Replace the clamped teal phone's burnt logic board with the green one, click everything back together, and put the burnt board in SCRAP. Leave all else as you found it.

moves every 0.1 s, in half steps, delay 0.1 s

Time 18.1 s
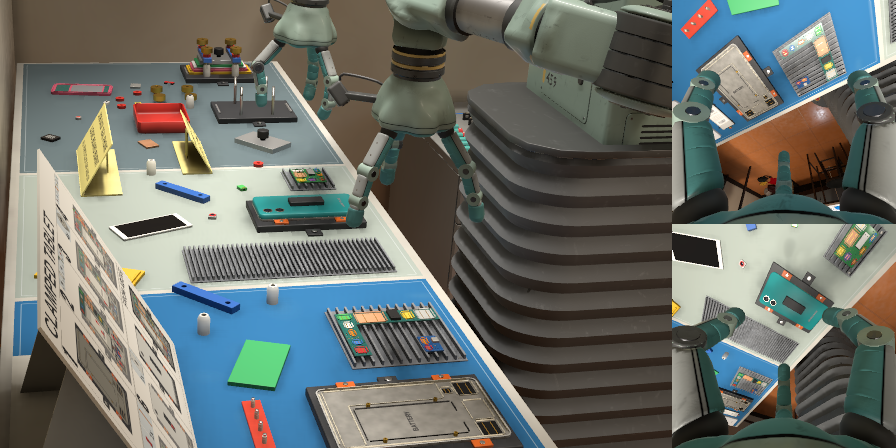C522 R492620665494600498597506524096t500444646i548528647m452528647e513562734 L526614552500600500478500598142t500582647i571459647m429459647e576557502

R503498501
hold
hold
R503504501
R503514501
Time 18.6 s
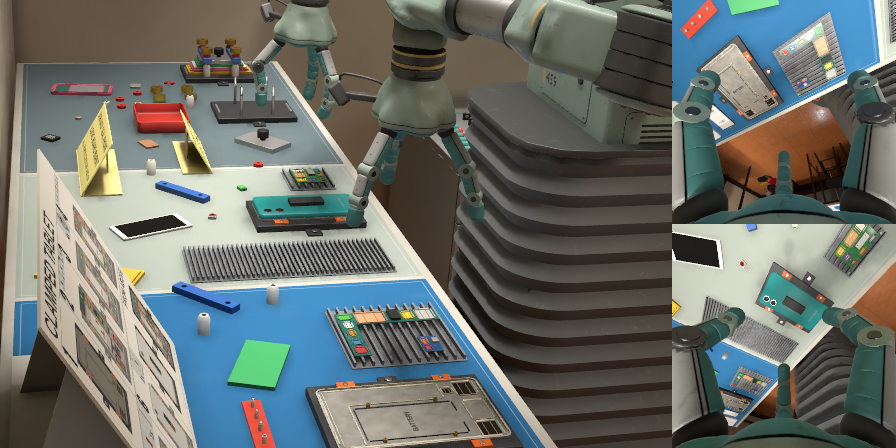C522 R492620665494600498597506524096t500444646i548528647m452528647e513562734 L526614552500600500478500598142t500582647i571459647m429459647e576557502

R503528501
R503540501
R503554501
R503562501
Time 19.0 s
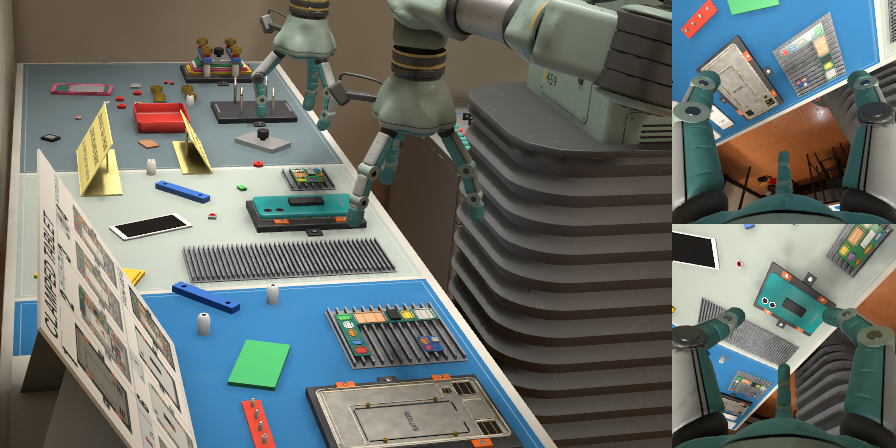C522 R492626665494600498597506524096t500444646i548528647m452528647e512564734 L526614552500600500478500598142t500582647i571459647m429459647e576557502

R503568501
R503570501
R503570501
R503566501
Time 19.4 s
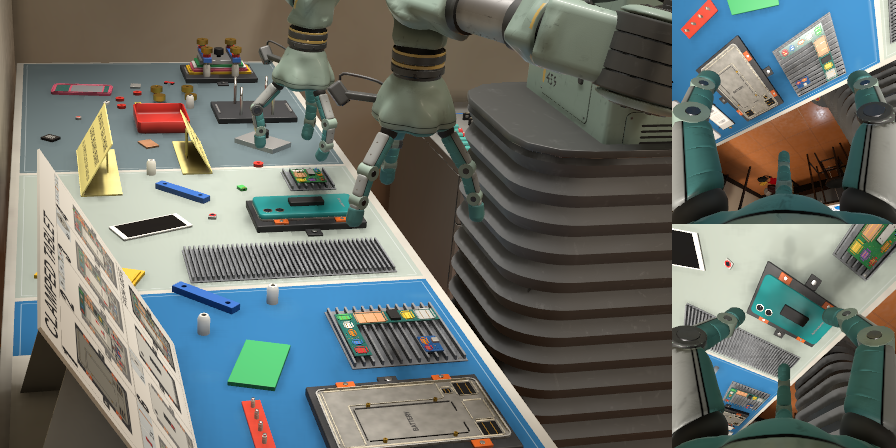C522 R492639665494600498597506524096t500444646i548528647m452528647e511572734 L526614552500600500478500598142t500582647i571459647m429459647e576557502

R503558501
R503550501
R502540499
R502530499
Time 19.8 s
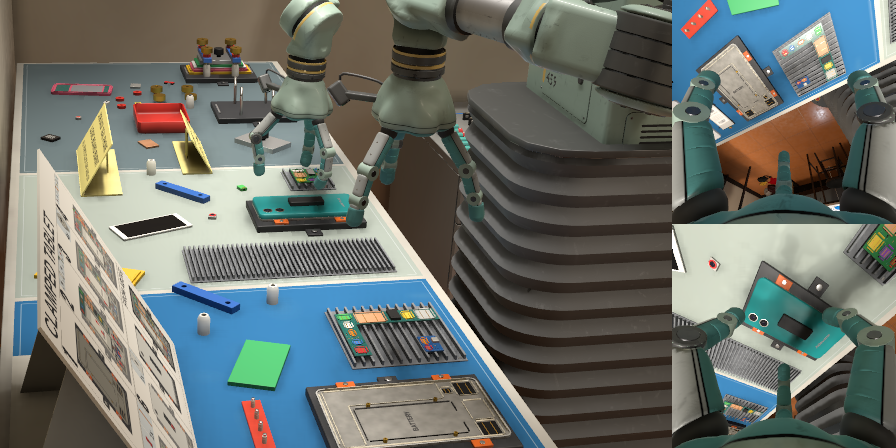C522 R492650665494600498597506524096t500444646i548528647m452528647e511578734 L526614552500600500478500598142t500582647i571459647m429459647e576557502

R502516499
hold
hold
hold
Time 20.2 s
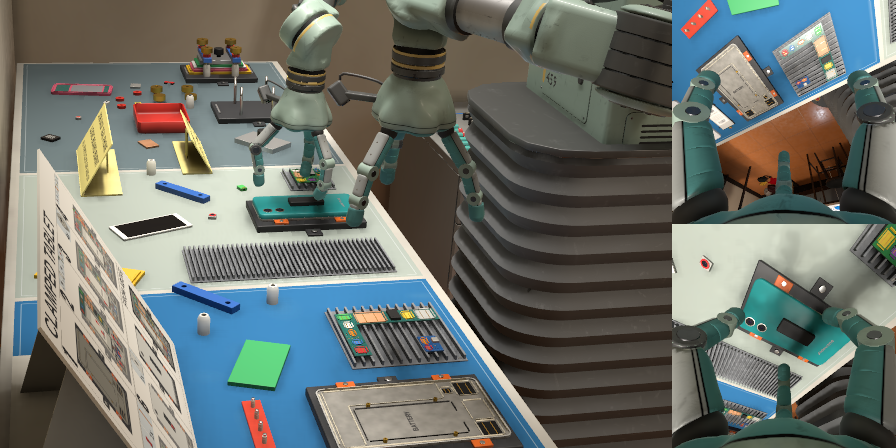C522 R492653665494600498597506524096t500444646i548528647m452528647e510581734 L526614552500600500478500598142t500582647i571459647m429459647e576557502

hold
R501502502
R501506502
R501510502
R503510501
R503510501
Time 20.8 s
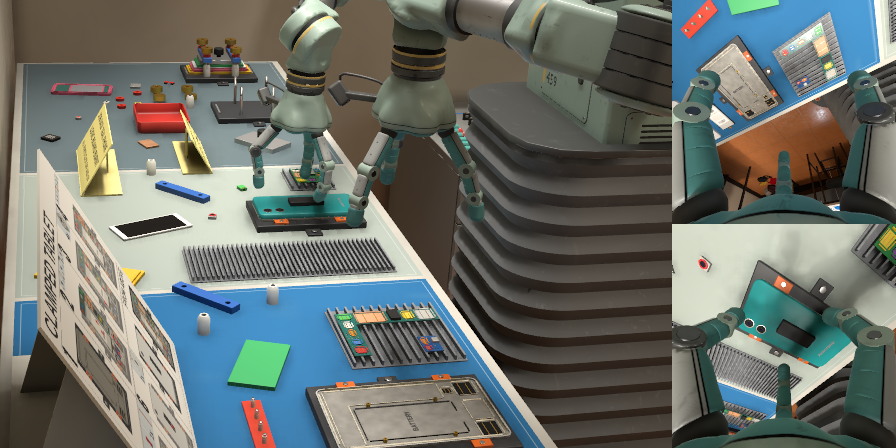C522 R492654665494600498597506524096t500444646i548528647m452528647e510582734 L526614552500600500478500598142t500582647i571459647m429459647e576557502

R503512501
R501512502
R501512502
R503510501
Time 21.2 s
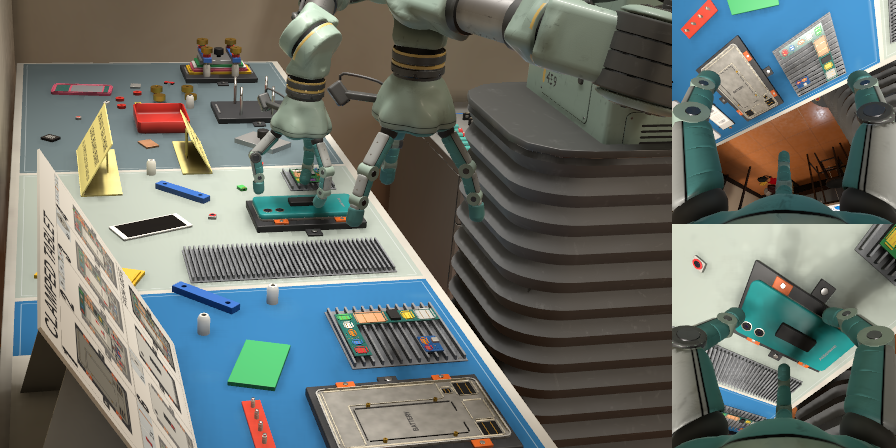C522 R492657665494600498597506524096t500444646i548528647m452528647e510583734 L526614552500600500478500598142t500582647i571459647m429459647e576557502

R502510499
R502510499
R503510501
R503510501
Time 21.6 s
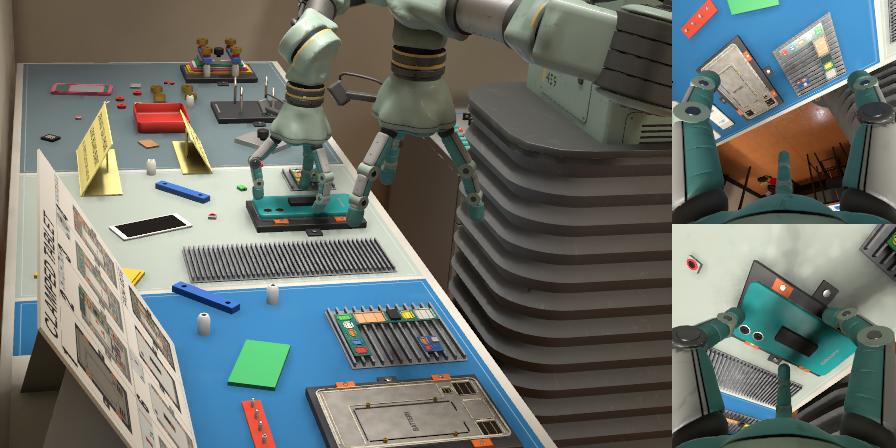C522 R492659665494600498597506524096t500444646i548528647m452528647e510585733 L526614552500600500478500598142t500582647i571459647m429459647e576557502

R503510501
R500510500
R503510501
R503512501
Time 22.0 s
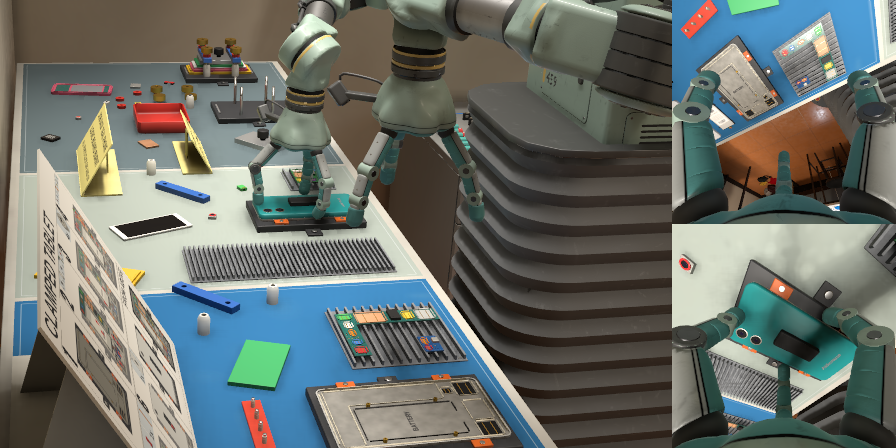C522 R492661665494600498597506524096t500444646i548528647m451528647e510586733 L526614552500600500478500598142t500582647i571459647m429459647e576557502

R503512501502500499500
R503496501502500499500t500500501
hold
hold
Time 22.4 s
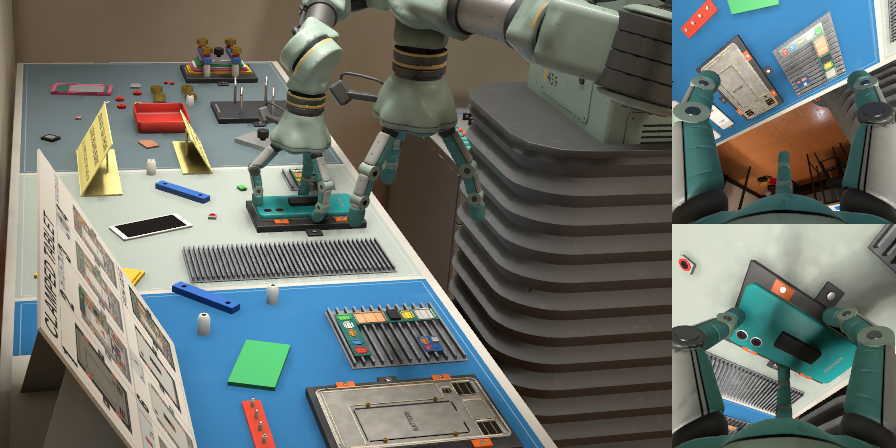C522 R492662665493600499597507523096t500444646i548528647m451528647e510587733 L527614552500600500478500598142t500582647i571459647m429459647e576557502

hold
hold
hold
R491490499501500491500
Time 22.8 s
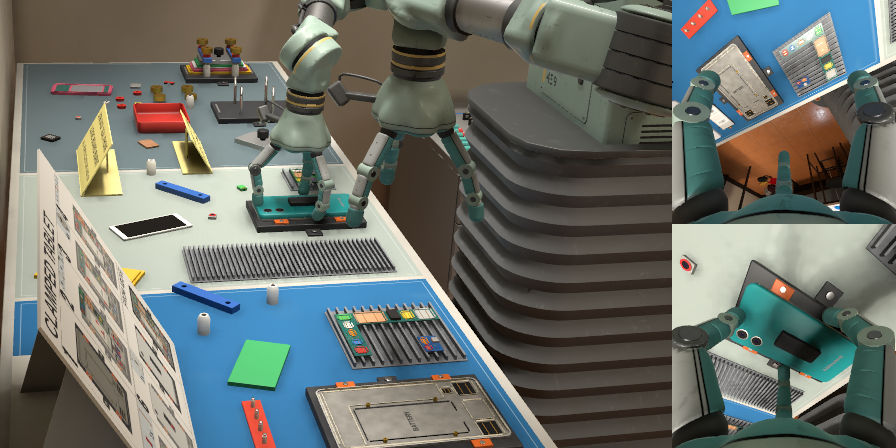C522 R492661665493600499597507523096t500444647i548528647m451528647e510586733 L526614552500600500478500598142t500582647i571459647m429459647e576557502

R482482499503500486500
R481488497503500486500
R490502497
hold
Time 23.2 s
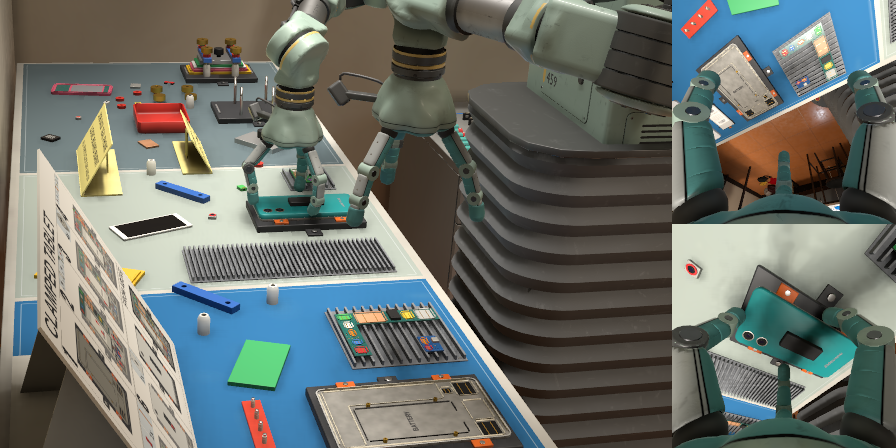C522 R490660665499600500597501523096t500444647i548528647m451528647e509585731 L526614552500600500478500598142t500582647i571459647m429459647e576557502

hold
hold
Rt500499500i496498500m504498500
hold
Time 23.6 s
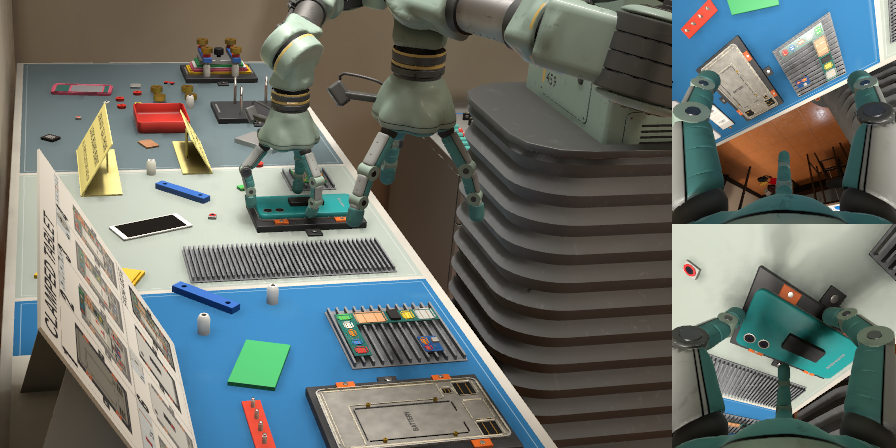C522 R489661664501600500597499524096t500444647i548528647m451528647e509585730 L526614552500600500478500598142t500582647i571459647m429459647e577557502

Ri496498500m504498500
Ri496497500m500501500
Ri500499500m501500500
Rt500507499i493496499m508495499
hold
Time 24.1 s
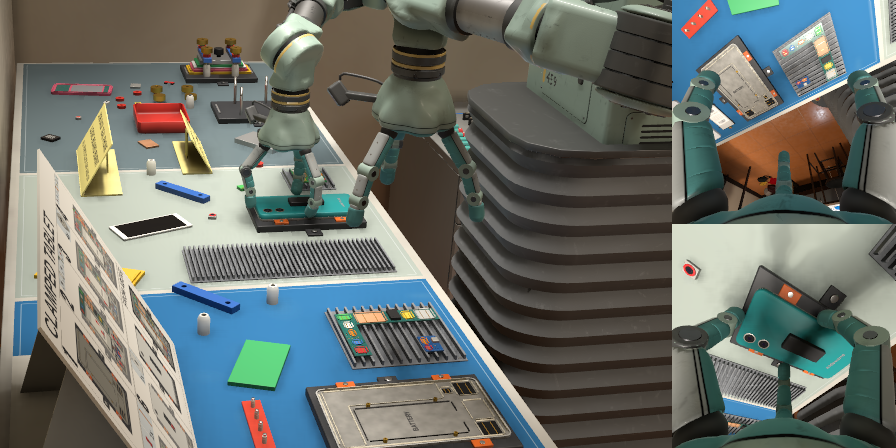C522 R490661664501600500597499524091t500443647i543525647m453527647e509585730 L526614552500600500478500598142t500582647i571459647m429459647e577557502

Rt500507500i493496500m509495500
Rt500508500i493496500m509495500
Rt500508500i493496500m509495500
R501502502t500508499i492496499m510494499
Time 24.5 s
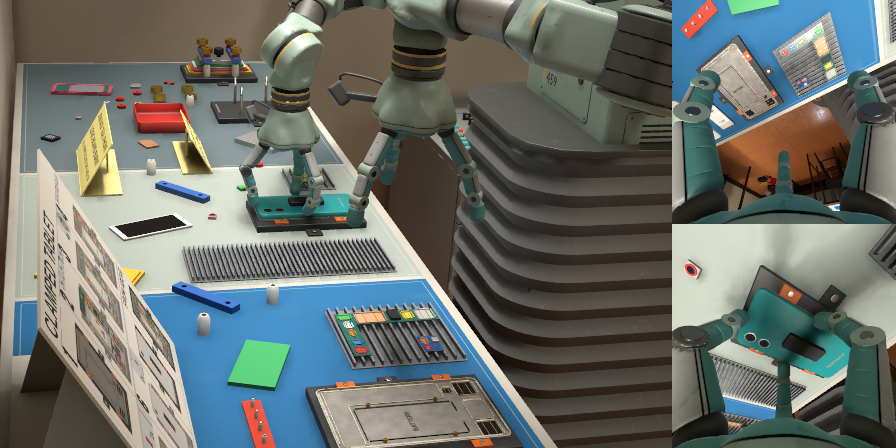C522 R489660664501600500597499524081t500449647i539522646m457524646e509585730 L526614551500600500478500598142t500582647i571459647m429459647e576557502

Ri491496498m512494498
Rt500505499i490495498m513493498
Rt500506500i488494498m514493498
Rt500507500i487494498m515492498
Rt500508499i486493497m517491497
R501502502t500509499i485492497m518490497
Rt500510498i484491496m519490496
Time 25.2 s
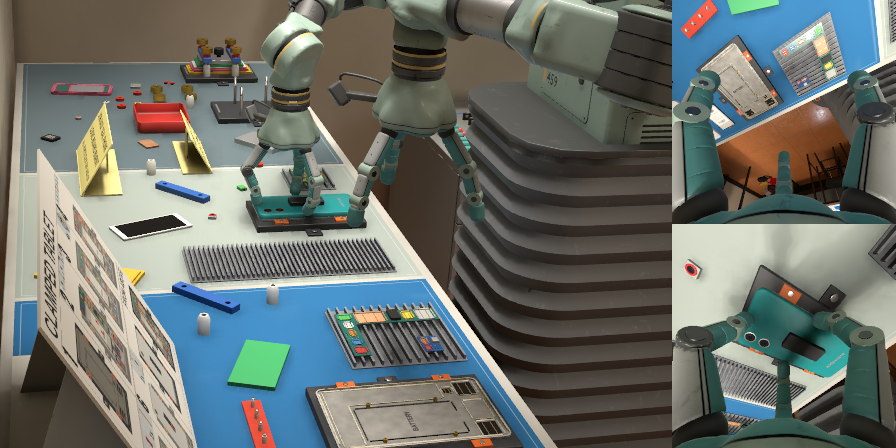C522 R489660664501600500597499524077t500454646i539522647m457524647e509585730 L526614552500600500478500598142t500582647i571459647m429459647e576557502

Rt500511498i482491496m520489496
Rt500512498i481490495m521488495
R501500502i480489495m522488495
R501496502t500514498i479489494m524487495
R501492502i478488494m525486494
R501488502t500515497i477487493m526486493
R501484502t500516497i476487493m527485493
R501480502t500517496i474487492m528485492
R501472502t500518496i474487491m530485491
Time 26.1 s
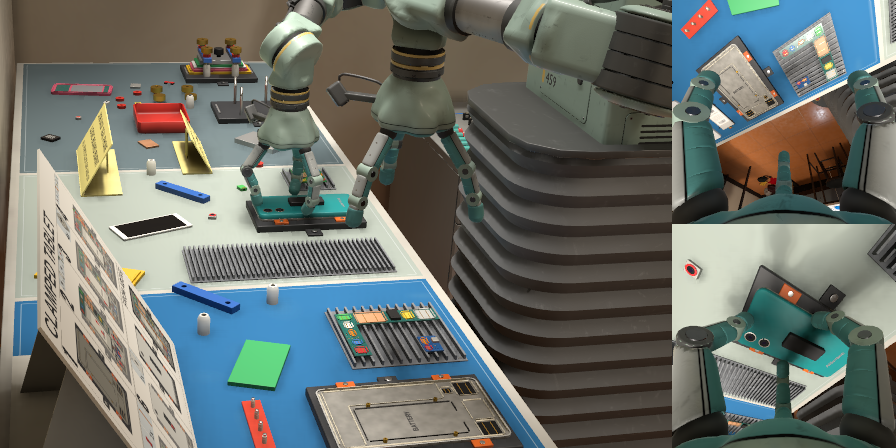C522 R489660664501600500597499524076t500454646i538520647m457523647e509585730 L526614551500600500478500598142t500582647i571459647m429459647e577557502

R503470501t500519496i472486491m530484491
R502472499t500520496i471486490m531484491
Rt500521495i470485489m532483489
Rt500522495i469485489m533482489
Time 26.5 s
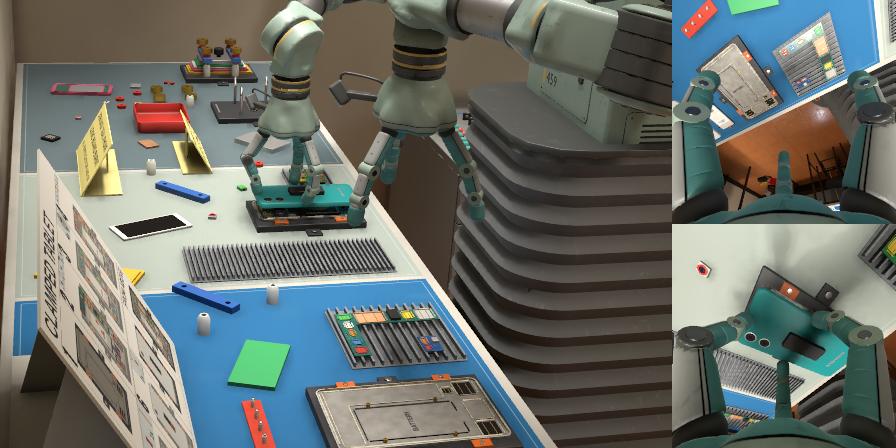C522 R489655664500600500597500524076t500454646i539520647m458523647e509582731 L526614552500600500478500598142t500582647i571459647m429459647e577557502

hold
hold
R504494498t500520496i471486490m531484491
R505492496t500517497i474488492m528486493
R511492485t500515497i477489493m526487493
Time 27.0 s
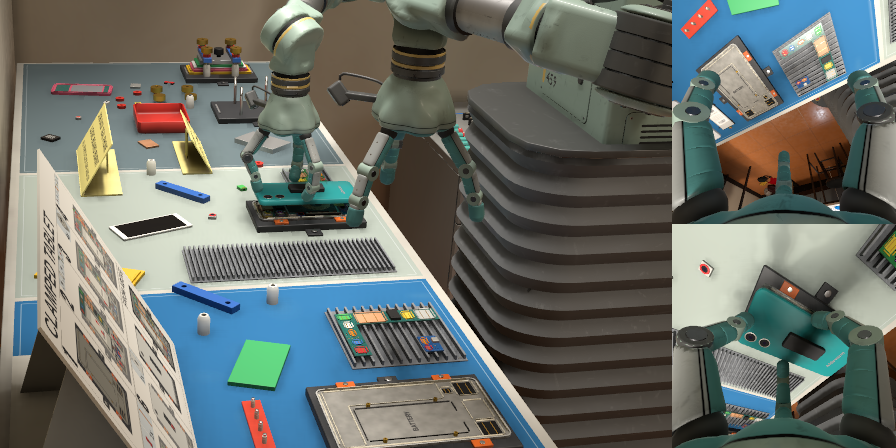C522 R489654664501600500597499524076t500454646i539520647m458523647e509582731 L526614552500600500478500598142t500582647i571459647m429459647e576557502

R518492471t500513498i479490494m524488494
R532494450t500512498i480491495m522489495
R543496431i481491495
R554498415500502500500t500511498i481492495m521490495
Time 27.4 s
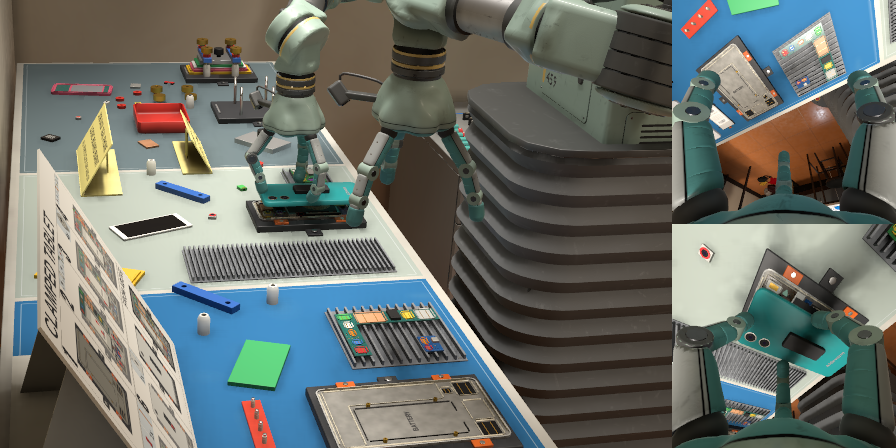C522 R492653660501600500597499524076t500454646i539520647m458523647e507582727 L526614552500600500478500598142t500582647i571459647m429459647e576557502

R559498405i482492495
R562498402m520490496
R560498404
R553498414
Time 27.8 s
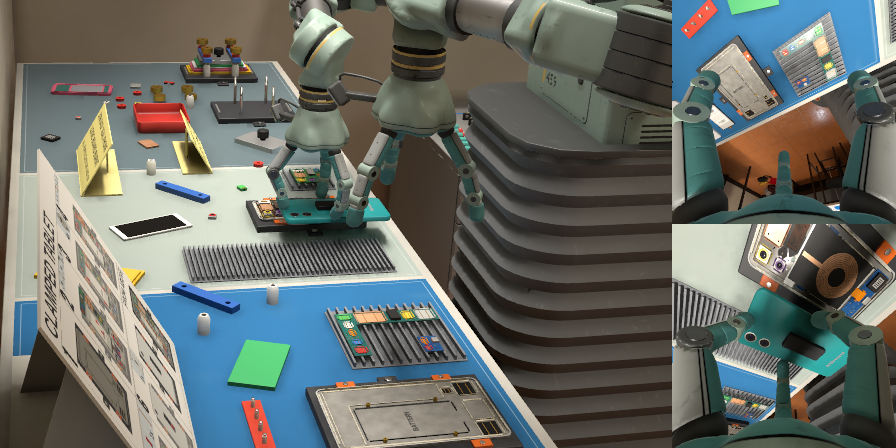C522 R502653643501600500597499523076t500454646i539520647m458523647e502584712 L526614551500600500478500598142t500582647i571459647m429459647e576557502

R546500427t500510499i483493496m519491496
R534508450
R524516469
R512526487498500501500
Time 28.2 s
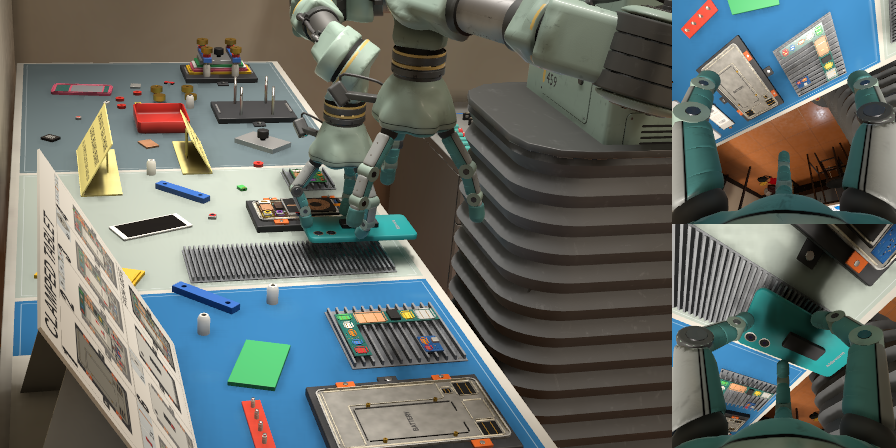C522 R510654629501600501597499523076t500454646i539520647m458523647e499586697 L526614551500600500478500598142t500582647i571459647m429459647e576557502

R505532496
R503532501
R501524502t500509498
R501512502t500505499i489496498m513494498
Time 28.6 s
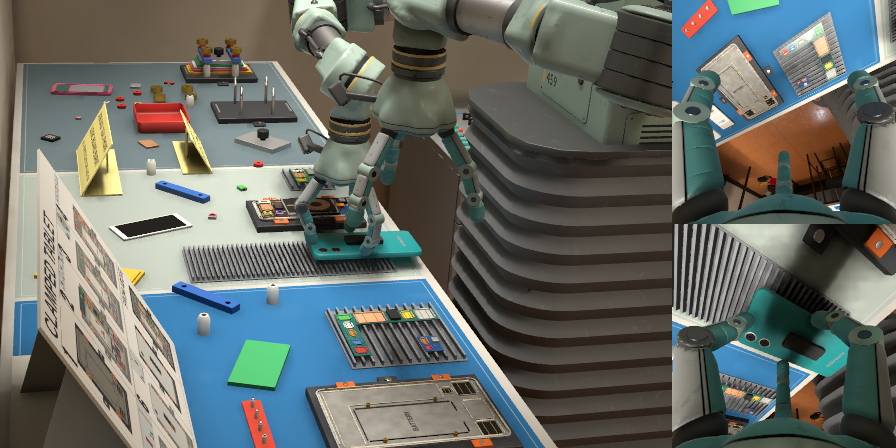C522 R511660626500600500597500523076t500454647i539520647m458523647e499590695 L526614551500600500478500598142t500582647i571459647m429459647e576557502

Rt500498500i500502500m503500500
Rt500493500i507506500m496504500
Rt500491500i508507500m495505500
Rt500494500i508507500
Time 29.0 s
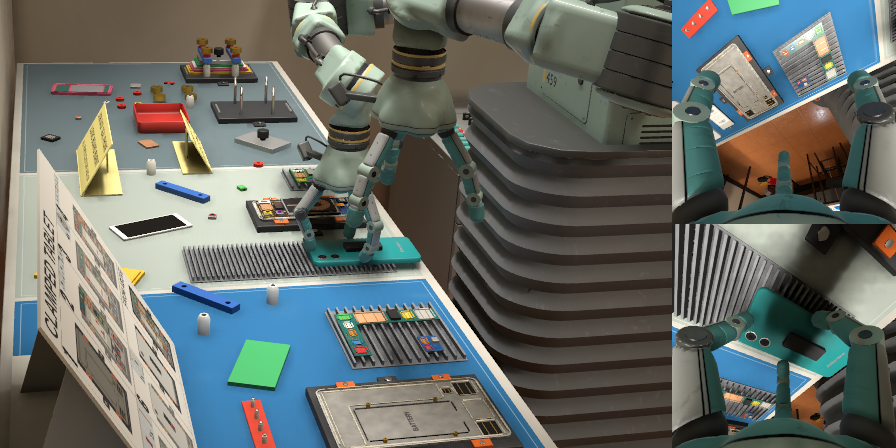C522 R511662626500600500597500523079t500452646i540522647m458523647e500592695 L526614551500600500478500598142t500582647i571459647m429459647e577557502

Ri504503500m497502500
Ri501501500m499500500
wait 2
R503488501
R501478502500504500500t500504500i497498500m503498500
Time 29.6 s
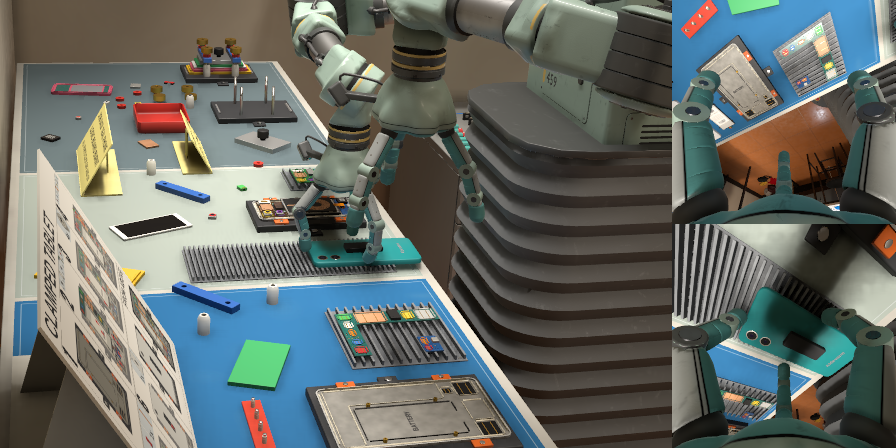C522 R511661626500600500597500523093t500446646i547527647m453527647e500592695 L526614551500600500478500598142t500582647i571459647m429459647e577557502

R500464506500514500500t500512500i490494500m510494500
R498460512500526500500t500512500i490494500
R495464524500534500500t500511500i490494500m510494500
R492474538500538500500t500503499i496498499m504498499
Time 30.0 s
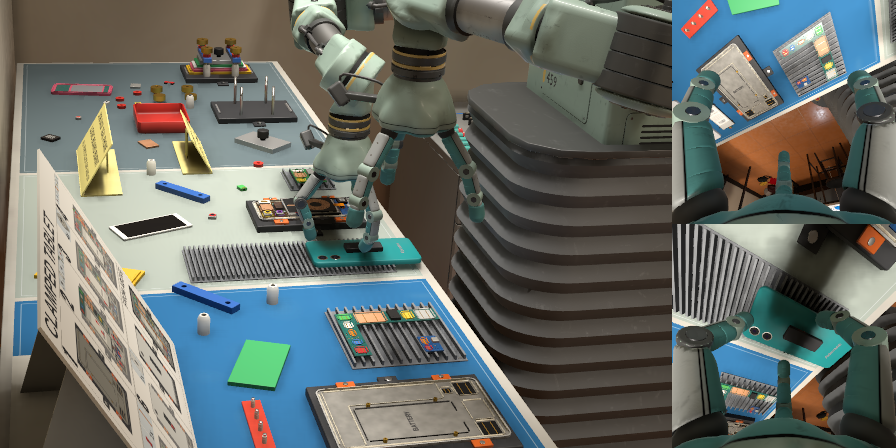C522 R511657627500600500599500515075t500456647i540523647m460523647e499589696 L526614551500600500478500598142t500582647i571459647m429459647e577557502

R487484557500540500500t500507499i491494498m510495498
R481492570500540500500t500501500i498499500m502499500
R479496582500540500500t500506500i493496499m507496499
R477498587500540500500t500499501i501501501m498501501
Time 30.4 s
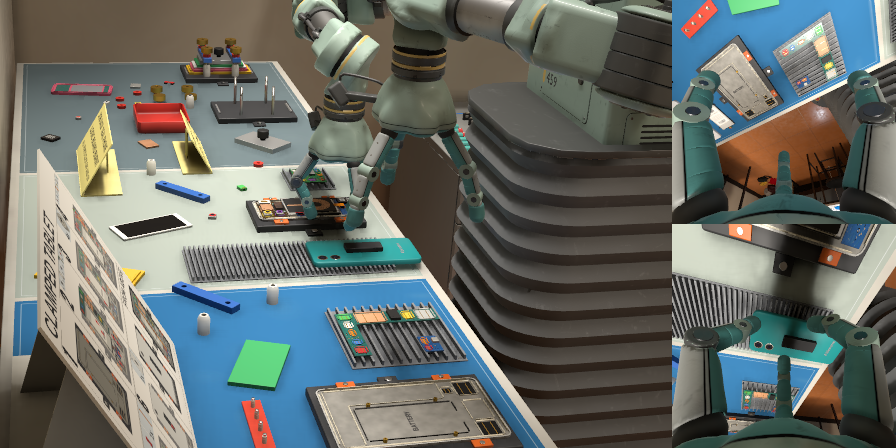C522 R509653636500600500600500491058t500463646i532518646m468518646e501588705 L526614551500600500478500598142t500582647i571459647m429459647e576557502

R477498587500540500500
R477498587500540500500
R478498584500540500500
R478498580500540500500
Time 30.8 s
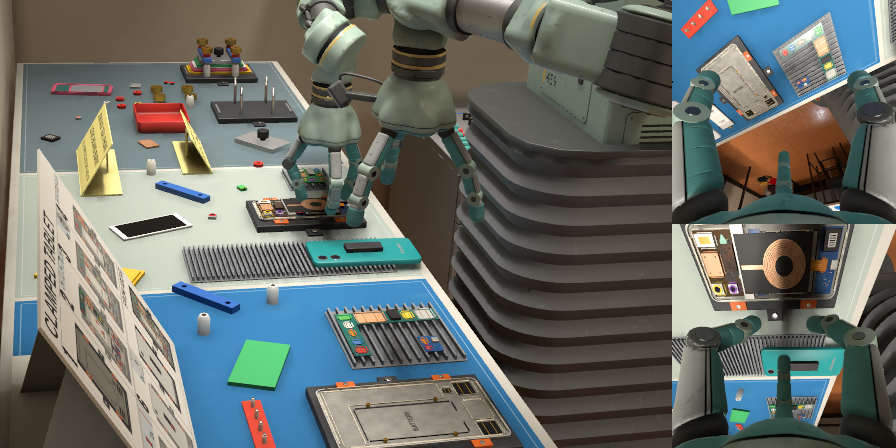C522 R504653651500600499594500466060t500462647i532519647m467519647e505589722 L526614552500600500478500598142t500582647i571459647m429459647e577557502

R482498568500540500500
R485498554500540500500
R493498535503540501500
R496500521503538501500
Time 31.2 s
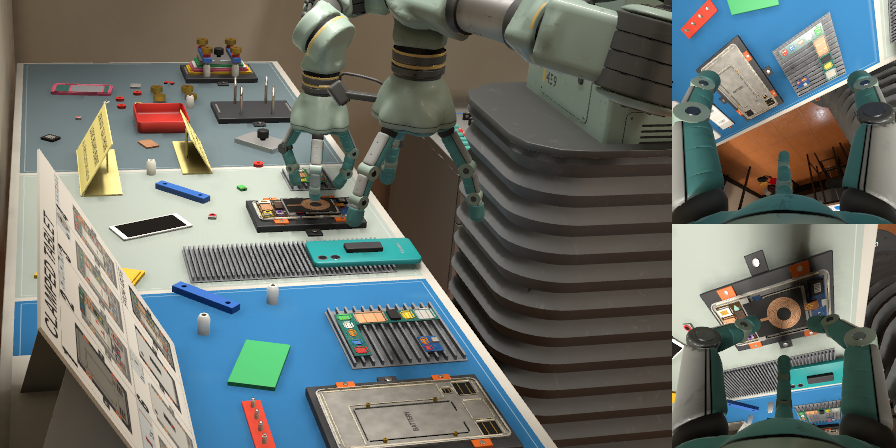C522 R501653664500600499582499443060t500462647i533519647m467519647e511590734 L526614552500600500478500598142t500582647i571459647m429459647e577557502

R499504509500530500500
R501506502500518500500
R502506499500508500500
hold
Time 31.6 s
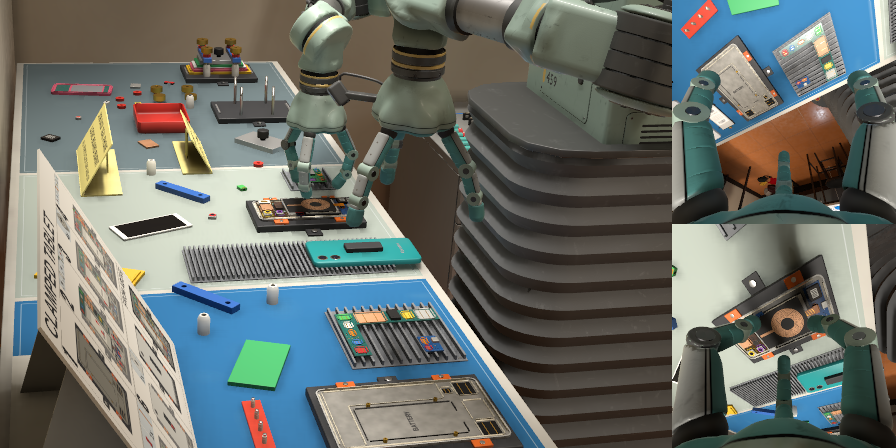C522 R500654667500600500570500428060t500462647i533519647m467519647e513591736 L526614552500600500478500598142t500582647i571459647m429459647e576557502

hold
hold
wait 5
R503504501
R503512501
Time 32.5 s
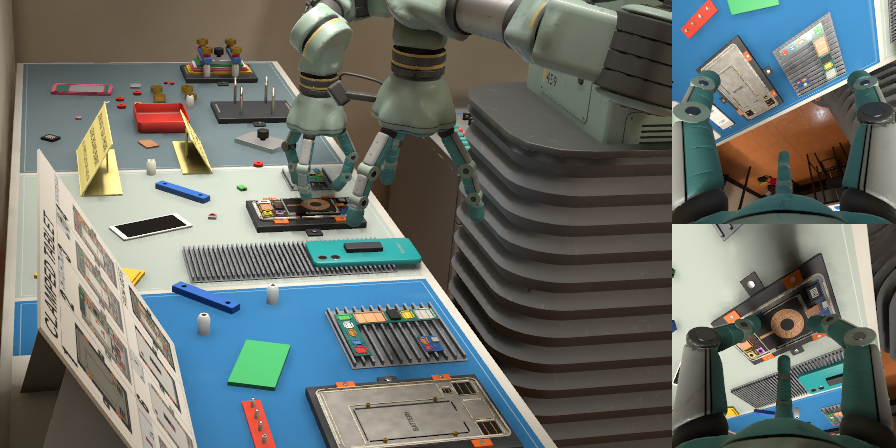C522 R500655667500600500569500428060t500462647i533519647m467519647e513592736 L526614552500600500478500598142t500582647i571459647m429459647e576557502

R503520501
R502520499
R502520499
R502518499500498500500
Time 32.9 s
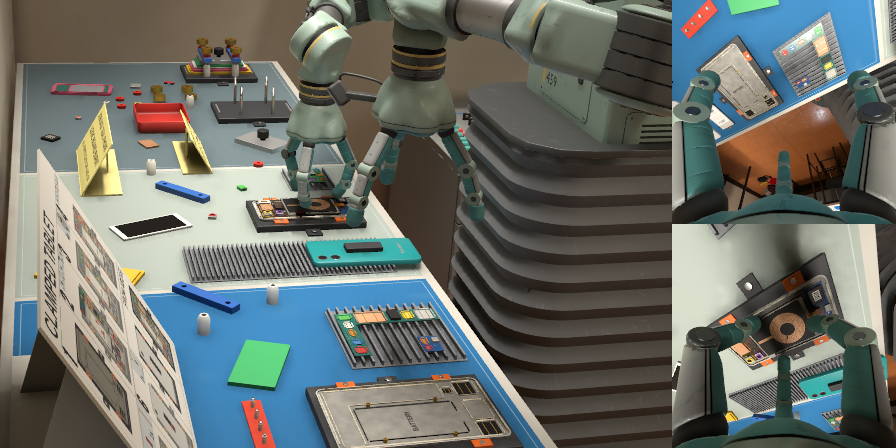C522 R500658666500600500569500428060t500462647i533519647m467519647e513593735 L526614552500600500478500598142t500582647i571459647m429459647e576557502

R502512499
hold
hold
Rt500504500i496498500m504498500
Rt500505500
